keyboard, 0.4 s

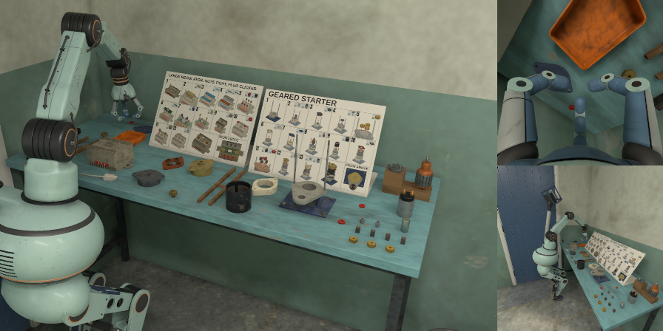R -481 710 1868, 6 100 3, -99 6 14, 30, tips 0 -27 133, 18 11 131, -18 11 131. Base. Camera 783, 1 44 90, 100 -1 0

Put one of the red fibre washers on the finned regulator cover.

> a8 f13 w49 i1 q4 z2
